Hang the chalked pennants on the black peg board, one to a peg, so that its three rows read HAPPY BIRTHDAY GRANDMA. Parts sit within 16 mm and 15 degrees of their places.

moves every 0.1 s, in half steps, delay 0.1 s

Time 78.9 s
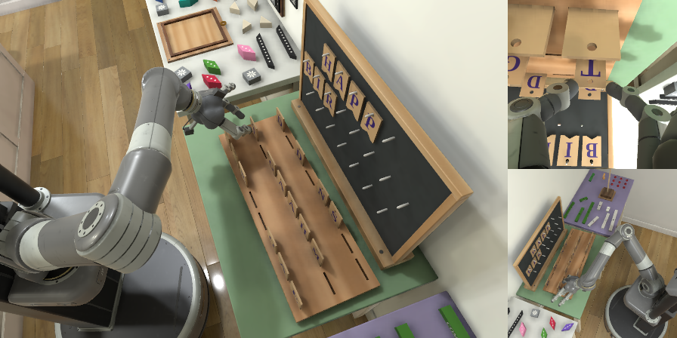C559 R477690411561575523465500594038t500468676i530625657m500530678r470624657e438619298

R518518506t500505500m500495500
R516508506t500505500
Rt500502500i500499501r500499501
R502500500t500502500i500497503m500498500r500496503
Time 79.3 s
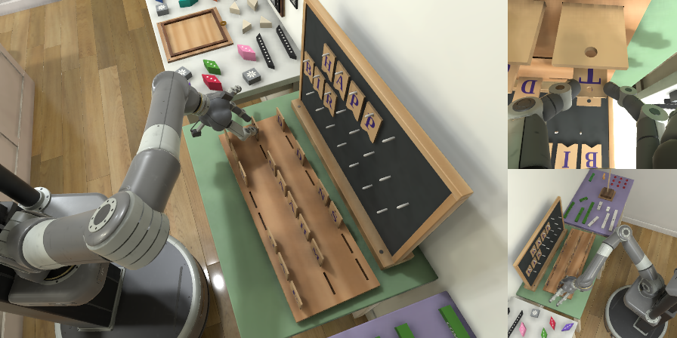C559 R481694412561575523465500594030t500472676i530625657m500525678r470624657e440621300

Ri500496503r500495504
R500500500r500495504
Ri500498502m500498499r500497503
R498500500i500497503r500497502
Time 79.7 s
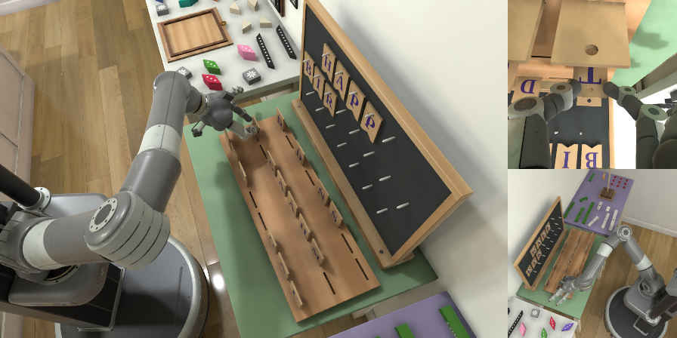C559 R481694412561575523465500594030t500472676i530620660m500525678r470619661e440621300

hold
Ri500499500r500499501
R498498500
hold
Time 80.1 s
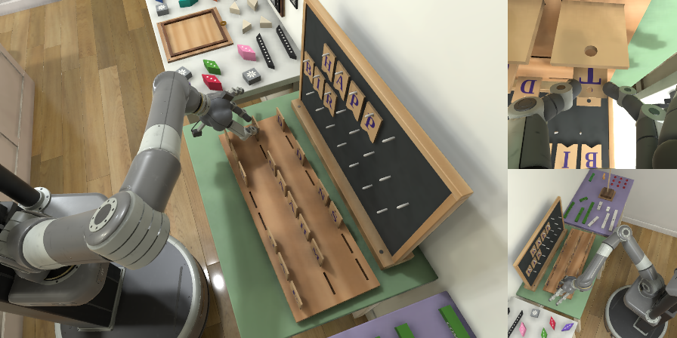C559 R481694412562575523465500594030t500472676i530617663m500525678r470618663e440621300

R496494498r500499501
R494486496e498498494
R498474498e496494494
R504464500500500498500e492488496
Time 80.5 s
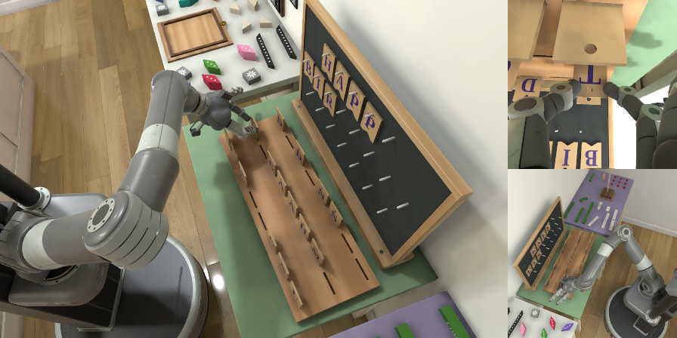C559 R480693412562575523465500594029t500472676i530614666m500525678r470617663e439621299

R510446504502502496500r500500499e486480498
R514430504502502494500e482474498
R526420496504502490500e478472490
R538422484504502488500e478476478
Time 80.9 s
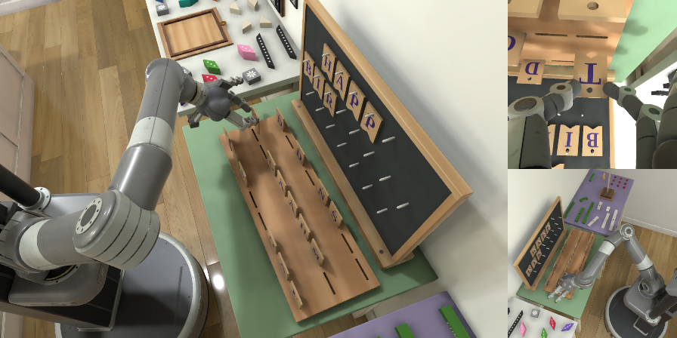C559 R482679413564573524465500594029t500472676i530614666m500525678r470616663e435615297

R554440462504502488500e482490460
R564460444504502490500e486504444
R570470436504502490500e488510440
R570470434504502488500e488512442
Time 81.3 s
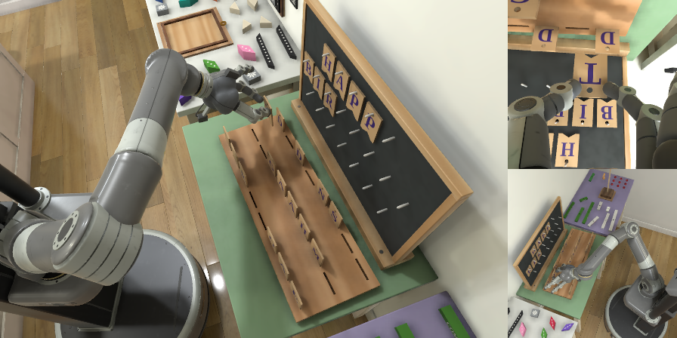C559 R493668405570567525467500594029t500472676i530614666m500525678r470617663e433614290

R570470434504502488500e486514444
R570470434504502488500e486518448
R570470436504502488500e488520452
R568472440502502490500e490518458
